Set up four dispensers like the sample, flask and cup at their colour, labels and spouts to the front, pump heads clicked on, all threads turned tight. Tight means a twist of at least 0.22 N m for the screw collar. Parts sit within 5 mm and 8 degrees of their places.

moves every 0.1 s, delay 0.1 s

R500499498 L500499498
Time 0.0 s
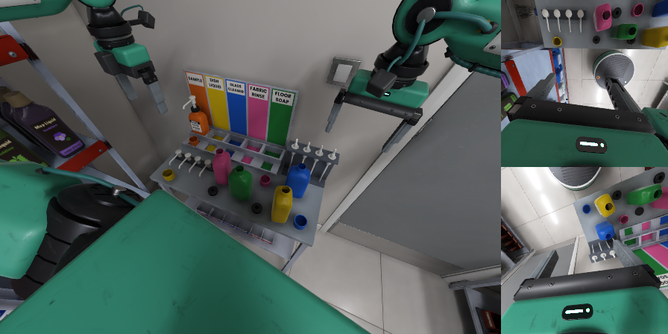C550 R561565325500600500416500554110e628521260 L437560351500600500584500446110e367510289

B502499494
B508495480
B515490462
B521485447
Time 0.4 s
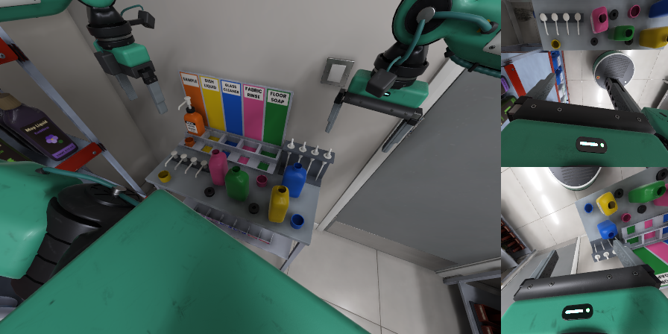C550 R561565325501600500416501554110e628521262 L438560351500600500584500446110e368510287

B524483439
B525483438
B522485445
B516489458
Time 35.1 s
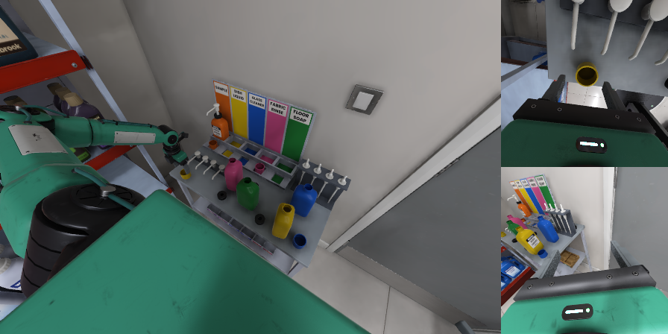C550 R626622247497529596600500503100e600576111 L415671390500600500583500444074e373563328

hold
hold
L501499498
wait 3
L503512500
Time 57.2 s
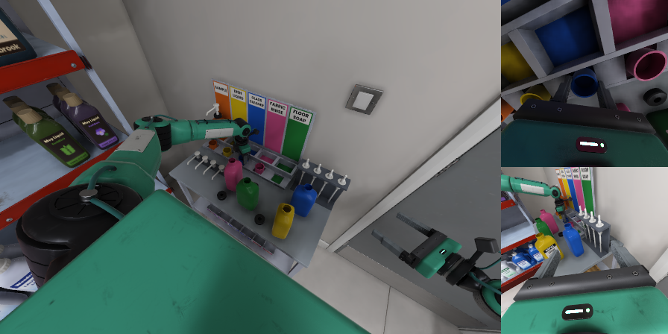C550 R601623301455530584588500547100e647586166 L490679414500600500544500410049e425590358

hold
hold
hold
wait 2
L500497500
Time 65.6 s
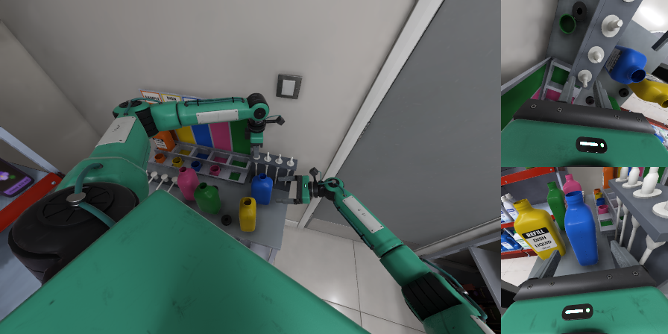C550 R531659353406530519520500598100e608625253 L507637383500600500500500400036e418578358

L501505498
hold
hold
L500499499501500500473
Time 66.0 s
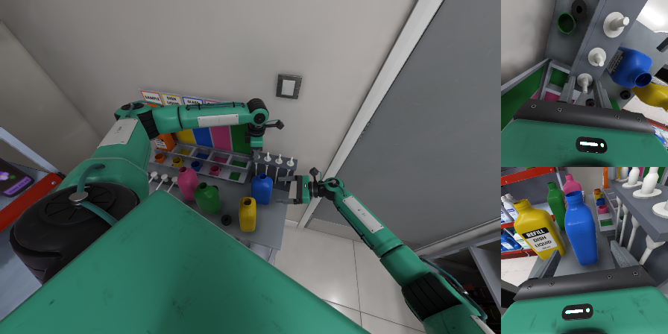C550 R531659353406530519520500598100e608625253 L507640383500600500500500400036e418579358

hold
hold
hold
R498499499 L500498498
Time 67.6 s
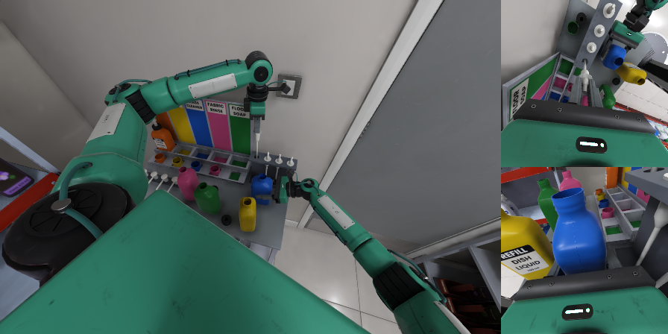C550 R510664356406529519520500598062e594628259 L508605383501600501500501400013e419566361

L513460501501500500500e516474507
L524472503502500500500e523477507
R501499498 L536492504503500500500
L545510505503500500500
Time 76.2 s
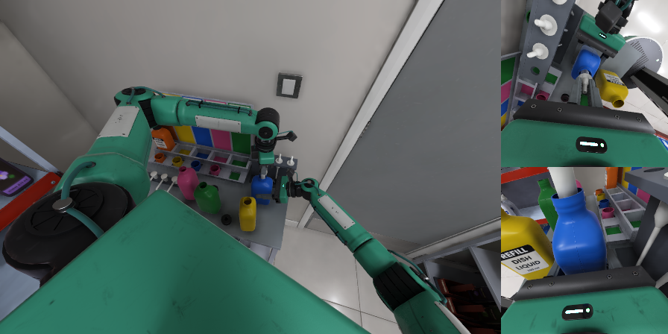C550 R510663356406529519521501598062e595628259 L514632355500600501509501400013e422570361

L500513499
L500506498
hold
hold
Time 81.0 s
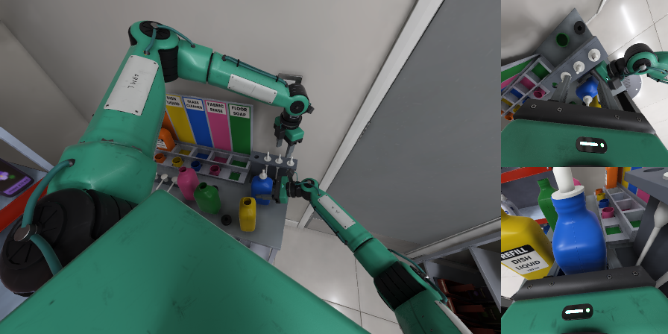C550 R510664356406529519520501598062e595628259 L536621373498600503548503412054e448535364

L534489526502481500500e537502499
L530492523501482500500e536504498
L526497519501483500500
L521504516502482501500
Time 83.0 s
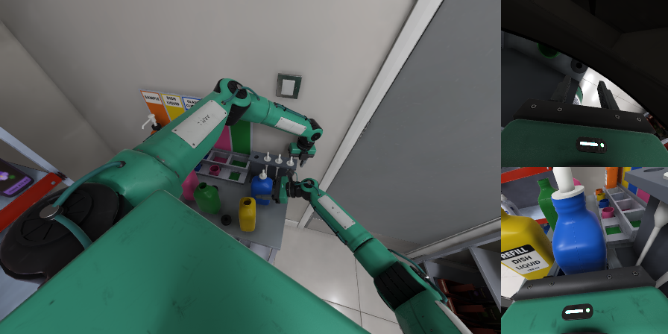C550 R510664356406529519521501598062e595628259 L556665391490599500599510504054e487564360

hold
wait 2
L492514502500501500500
L485529505500503500500
L484537504e501527497
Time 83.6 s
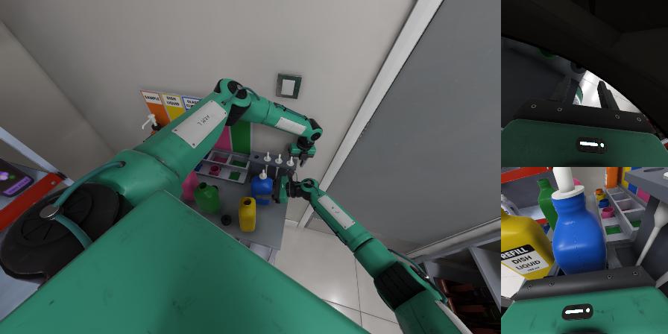C550 R510663356406529519520501598062e594628260 L555667391490599500599510504054e486566361

L490535503e506526494
L495527500e508523494
L497518499e506518495
L499507499e504508496
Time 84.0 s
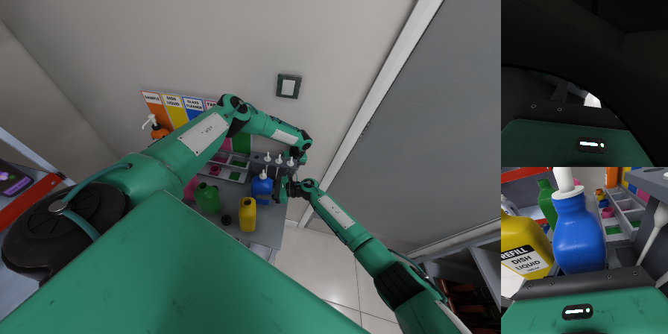C550 R510664356406529519521501598062e594628259 L551682393489599499599511502054e486575359

hold
hold
L500499498500501500486
hold
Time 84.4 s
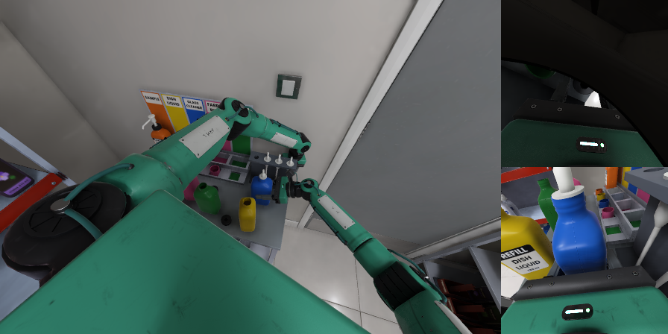C550 R510664356406529519521501598062e594628259 L550684393490599500599510502054e487577359

hold
L500499499
L500499499500500500495
L501497499
L502494498
L506481497
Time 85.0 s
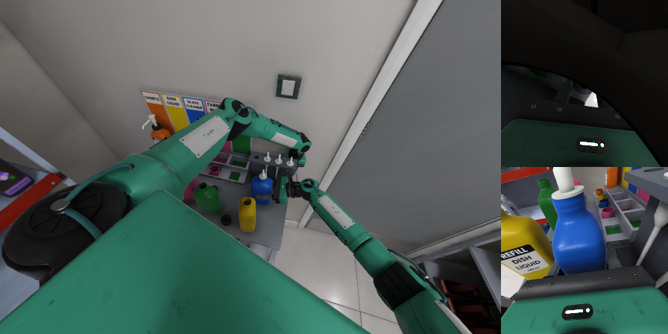C550 R510664356406529519520501598062e594628259 L551684393490599500599510501044e487577359

L510468496
L514458495
L514456494500499500500e505474501
L515454495
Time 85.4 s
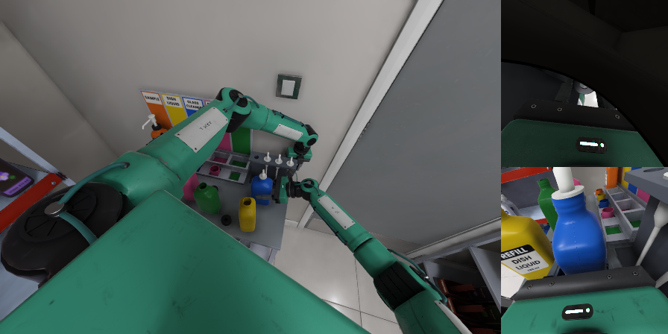C550 R510664356406529519521501598062e594628259 L555671392490599500599510501044e487570360

L514452494500498500500
L507449493500495499500
L497446493500493499500e485466504
L483448493500493499500e474464506
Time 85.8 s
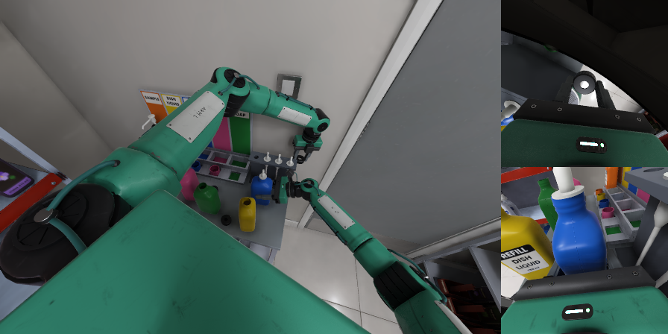C550 R510664356406529519520501598062e594628259 L559651390491600500599509506044e486557361

L473453491500493499500e467464506
L464458491500493499500
L459463491500493499500
L457465489500494499500
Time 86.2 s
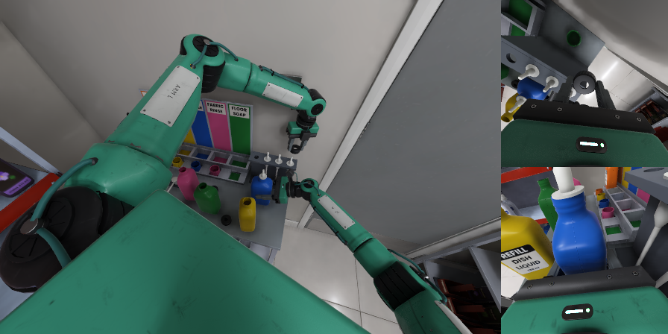C550 R510664356406529519520501598062e594628259 L548632386493600500598507516044e472541363

L458465485500494499500
L462464480499494499500e457478496
L465464475499493500500e460477493
L468464470500493500500e463478491
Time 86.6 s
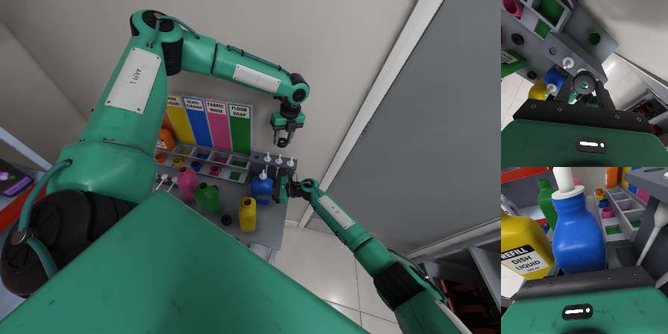C550 R510664356406529519520501598062e595628259 L532617380496600499597505524044e451531363

L471465466500493500500e464481490
L475466464500494499500e468483489
L477469463500494499500e471484488
L480479465500493499500
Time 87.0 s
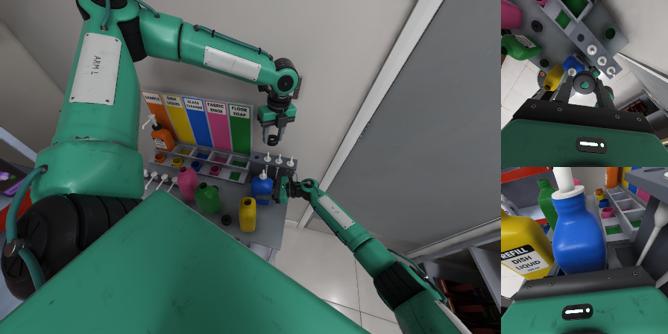C550 R510664356406529519520501598062e595628259 L520603366497600499594503533044e435522359

L484494469500492499500
L489517477500492499500e490514503
L493536485500493499500e496526509
L497547493500494499500e503528511
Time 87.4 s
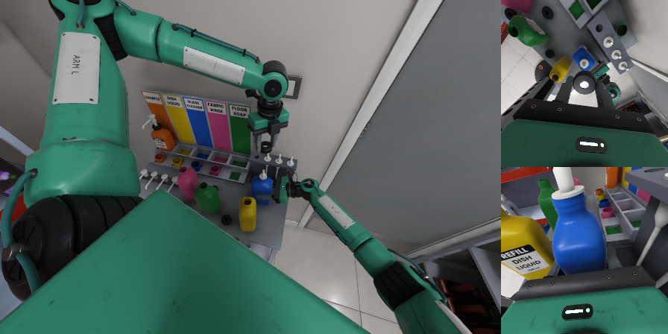C550 R510664356406529519521501598062e595628260 L514602356499600500591501542044e427521356

L499547497500495499500e507524510
L500538497500496499500e506525509
L500526497501497499500e502524507
L500514498e501519505
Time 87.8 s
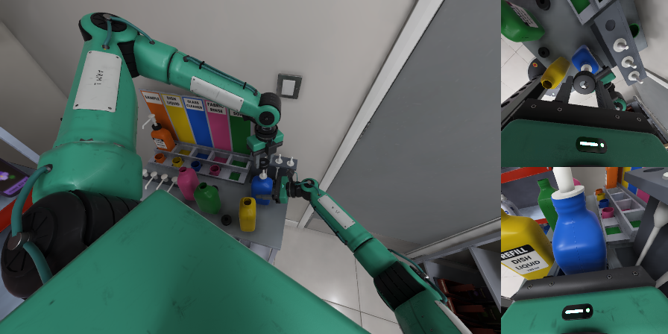C550 R510664356406529519521501598062e595628259 L513622354500600499587501550044e428531360

L500506499500499500500e502510503
L501501499e502502501
hold
hold
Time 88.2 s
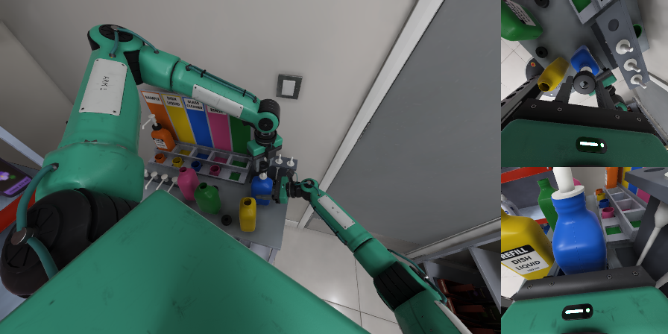C550 R510664356406529519521501598062e595628259 L513625354500600500586500551044e428536361

hold
hold
L502509499
L504519499
L503524499
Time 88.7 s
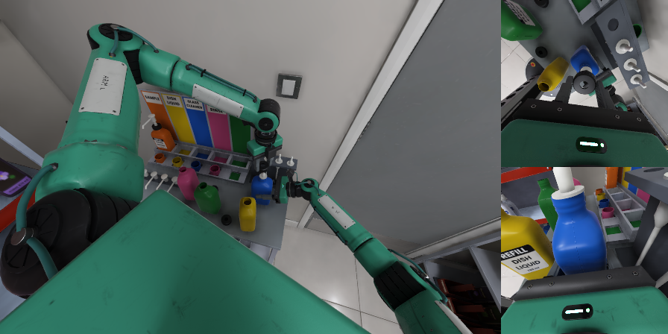C550 R510663356406529519521501598062e595628260 L514626355500600500586500551044e428536362

L501521499
L500517498
L500513498
L500511498
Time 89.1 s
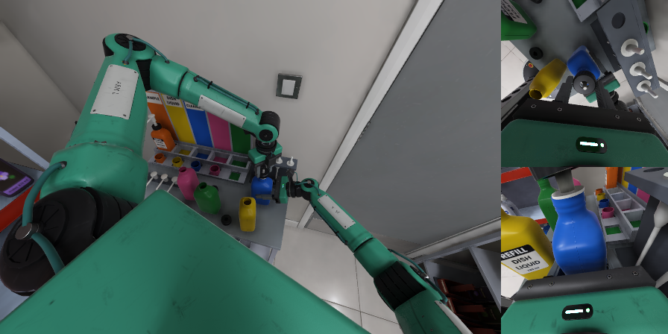C550 R510663356406529519520501598062e595628259 L514635355500600499586501551044e431541363

L500510499501504500500
L500506499501522500500e505500501
L499504499500543500500e503499501
L499503500500554500500e499504501
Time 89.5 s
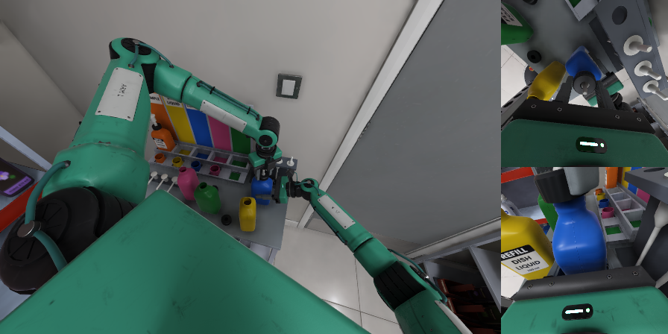C550 R510664356406529520521501598062e595628260 L515639355500600500591500540044e433542364

L499503500500556500500e495514501
L500502500500556500500
L500499499500556500500
L501499499501557500500e503498500
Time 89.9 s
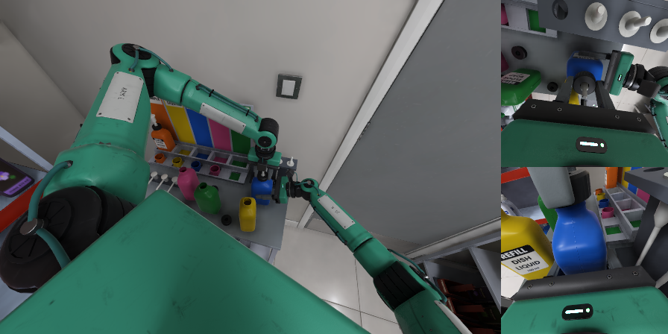C550 R510664356406529520521501598062e595628260 L514640355500600500596500474043e431546364

L500499499501556500500
L500499499501556500500
L500499499501556500500e502499501
L500499499501556500500
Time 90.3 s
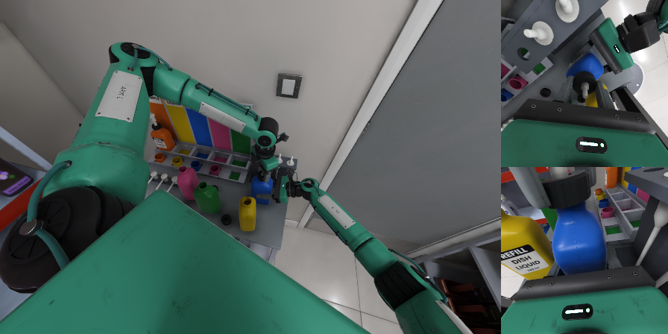C550 R510663356406529520521501598062e595628260 L514640355500600500548500412043e431545364

L501499499501556500500
L501499500501556500500e504498500
L501499500501556500500
L501499500501557500500
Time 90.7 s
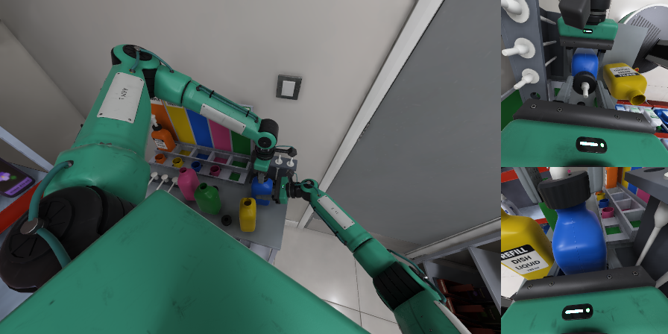C550 R510665356406529520521500598062e595628259 L514641355500600499470499405043e432545364

L500499499501556499500e502498500
L500499499501556499500
L501499499501556499500
L501499499501556499500e502500500
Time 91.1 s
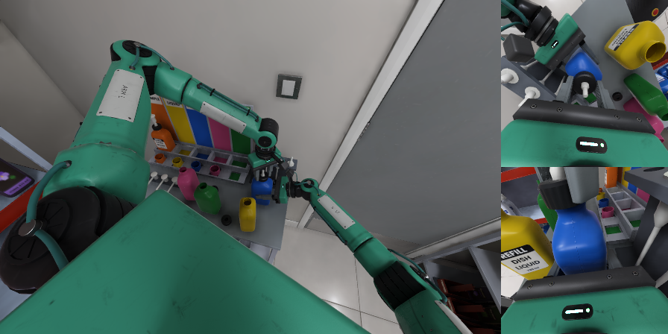C550 R510664356407530520521501598062e595628259 L514641355500600499410499456043e432544364

L501499499501556499500
L501499499501556499500
L501499499500552500510e503499500
R500498499501499500500 L501499499499534500500
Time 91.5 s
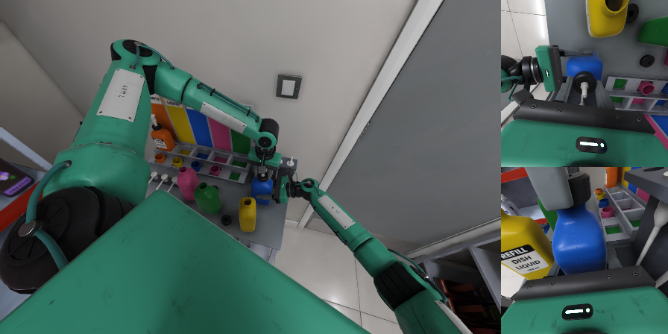C550 R510664356406529519521501598062e595628260 L514641355500600500406500534043e432544364

hold
L500499498500502500500
L499499498501497500500
L500499498500479500500
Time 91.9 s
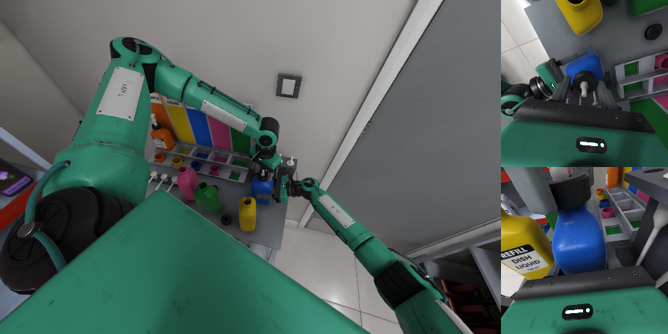C550 R510663356406529519520500598062e595628260 L515640355500600499427500568053e433542364

R500499498 L500499499500460500500e499502501
L500500499500450500500
L500500499501449500500e500501501
L500500498500449500500
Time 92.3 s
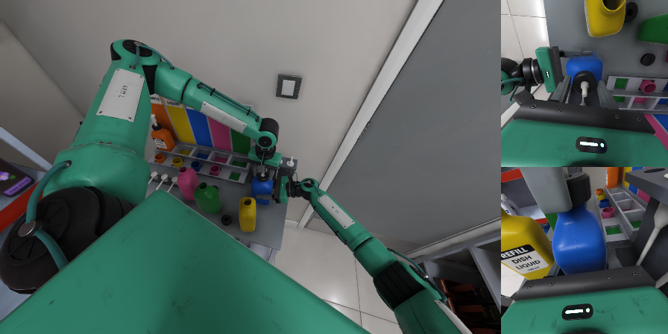C550 R510664356406529519520500598062e594628260 L514641355500600500407500537053e432544364

L500499498500448500500e501501500
L500500498500448500500
L500500498500449500500e503501500
L500499499500449500500
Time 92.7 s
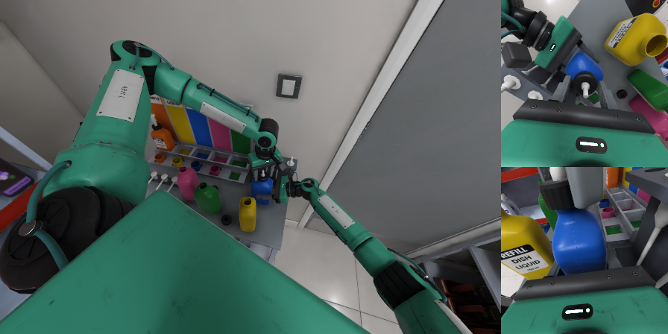C550 R510663356406529519520500598062e595628260 L514641355500600500410500456053e432544364

L500499499500448500500
L500499498500448500500e501502501
L500500498500448500500
L501500498500449500500
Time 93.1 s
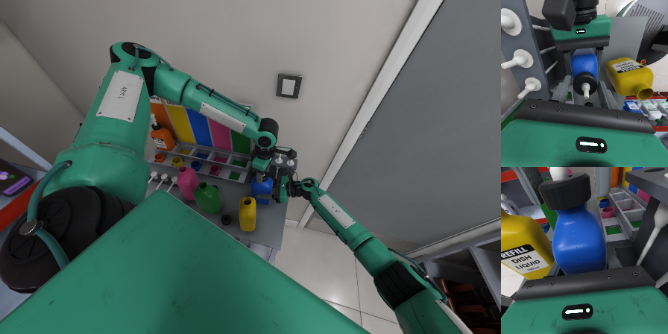C550 R510663356406529519520500598062e595627260 L514641355500600500455500410053e431544364

L500500499500449500500e503503500
L500499499500448500500
L501499498500448500500
L500499498500449500500e500504501
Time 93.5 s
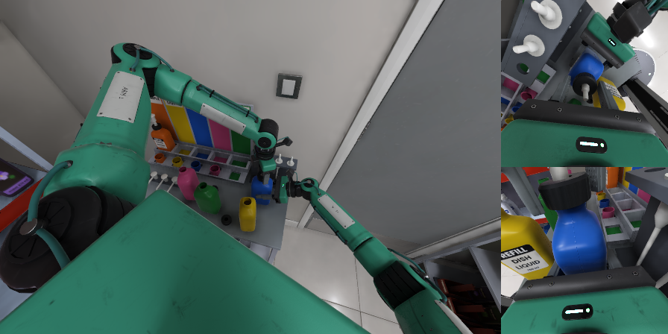C550 R510663356406529519520500598062e595628260 L514641355500600500527500404053e432545364

L500499499500449500500
L500500499500448500500e502501501
L500500498500448500500
L501499499500448500500
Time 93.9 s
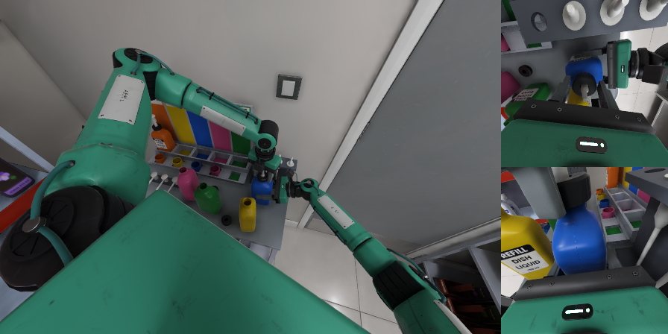C550 R510664356406529519520500598062e594628260 L514642355500600500585500448053e431548364

L500500498500448500500e501503500
L500500499500449500500
L500499498500452500500
L501498499500469500500
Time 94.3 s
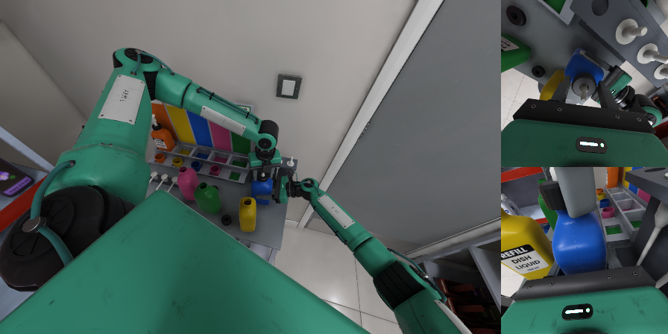C550 R510664356406529519520500598062e595628260 L514642355500600500596500528053e431548364

L500499499501488500500
hold
L500499498500500500500
hold
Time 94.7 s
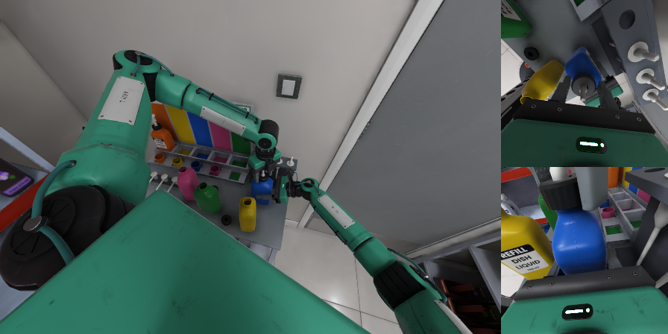C550 R510664356406529519520500598062e595628260 L514642355500600500584500553053e431549364

hold
L500499499500500500486
hold
hold
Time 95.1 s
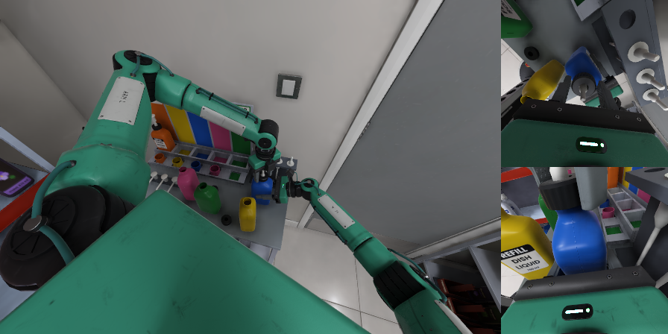C550 R510664356406529519520500598062e595628260 L514642355500600500584500554044e430549364

hold
L501499498500504500500e504497501
L501499498500521500500e503495501
L500500498501539500500
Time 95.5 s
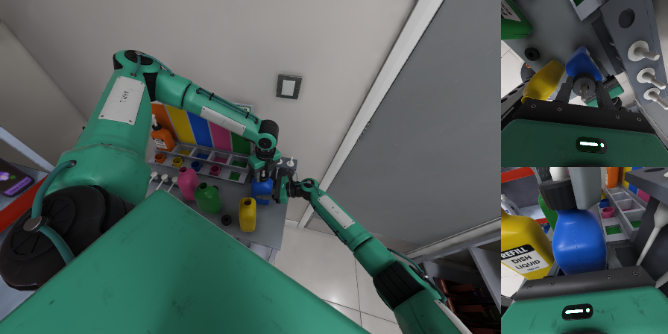C550 R510664356406529519520500598062e595628260 L514643355500600500587500549044e431549364

L500500499500549500500
L500499499500552500500e502499500
L501500499500552500500
L501499499501552500500e504498500
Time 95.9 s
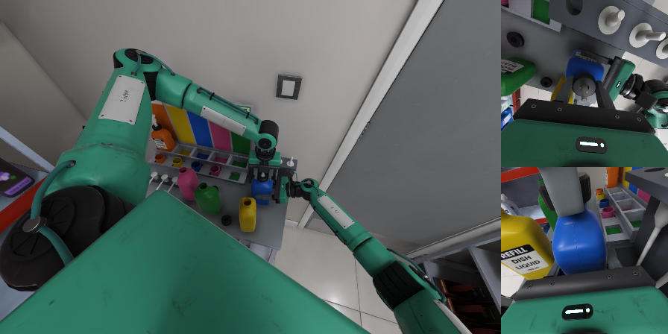C550 R510664356406529519520500598062e594628260 L514642355500600500598500482044e431548364

L501499499501552500500
L500499499500552500500e503498500
L500500499500552500500
L500500499500551500500e501498501
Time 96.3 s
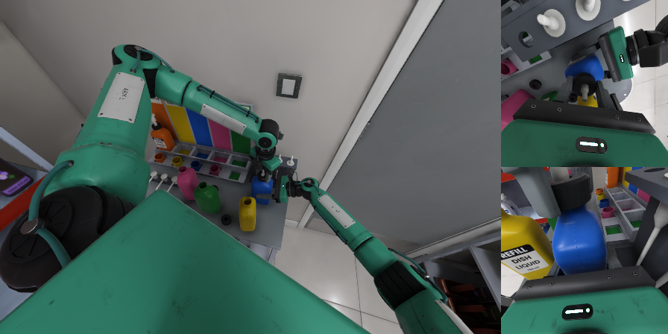C550 R510663356406530519520500598062e595628260 L514641355500600500560500420044e432546364

L500499499501551500500
L501499499501552500500e502497501
L501500498500552500500
L501499499500552500500e504498500
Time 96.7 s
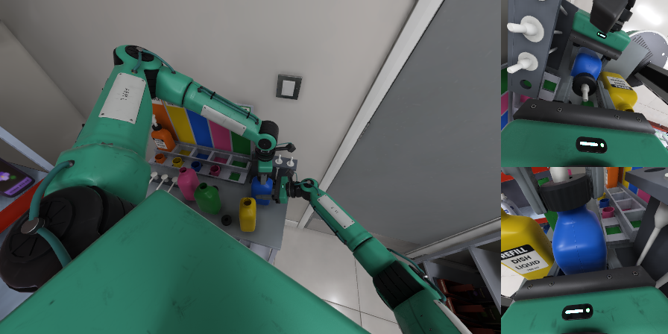C550 R510664356406530519520500598062e594628260 L514643355500600500490500400044e432546364

L500500499500552499500
L500499499501552499500e500498500
L500499499501551499500
L500499499501552500500
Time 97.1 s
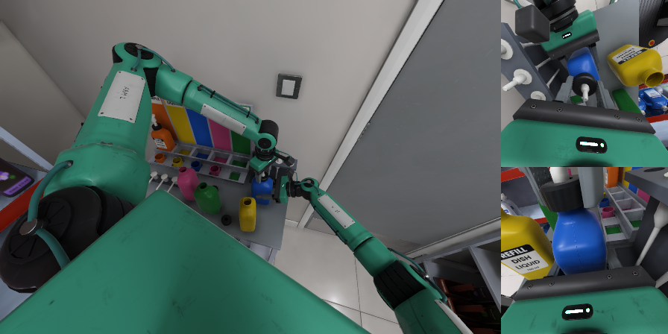C550 R510664356406530519520500598062e595628260 L514643355500600500426500433044e432545364

L501500499500552500500e504499500
L501499499500552500500
L501499499501551499500
L501499499501551499500e494511501
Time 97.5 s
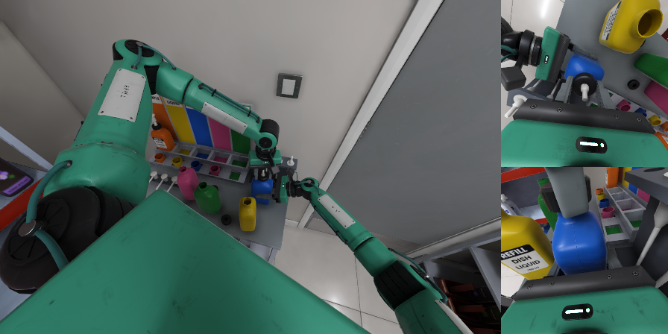C550 R510663356406529519520500598062e595628260 L514642355499600499400499501044e433544364

L500499499500552499500
L500500499500548499510
L501500499500531499509
L501499499500513500500
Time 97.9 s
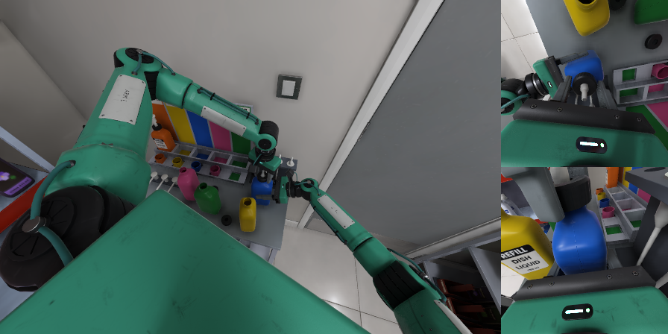C550 R510664356406529519520500598062e595628260 L514643355500600500424500565054e432548364

hold
L500499498500496500500
L500499498501479499500e500499500
L500499498501460500500
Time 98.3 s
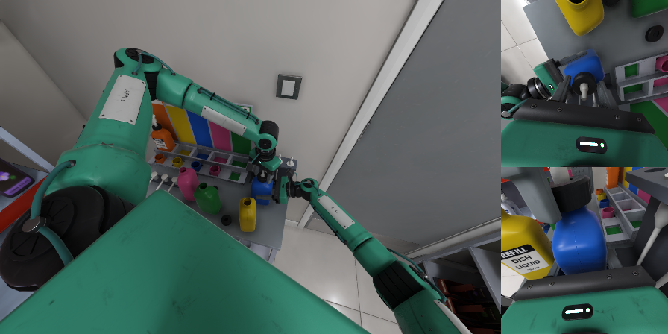C550 R510664356406529519520500598062e594628260 L514643355500600499424500565053e432548364

L500499499500450500500
L501499499500449500500e501503500
L500499499500449500500
L500498498500448500500e502501500
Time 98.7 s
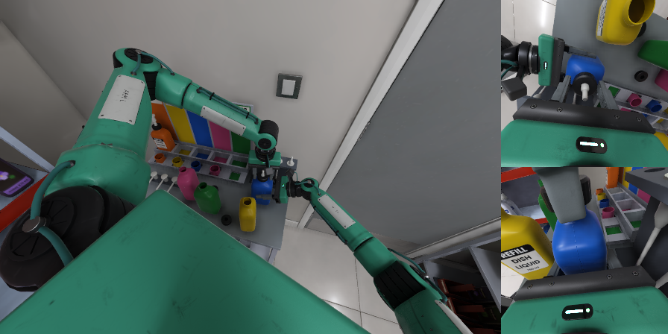C550 R510663356406529519520500598062e595628260 L514642355500600500401500510053e431548364

L500498498500448500500
L501499498500449500500
L500500499500448500500e500505501
L500499499500448500500
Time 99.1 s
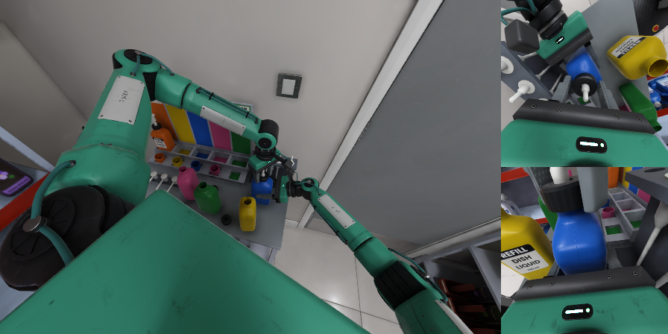C550 R510663356406529519520500598062e595628260 L514642355500600500420500440053e431548364

L500499499500448500500e501501500
L500500498500449500500
L501498499500449500500
L500498499500448500500e500502500
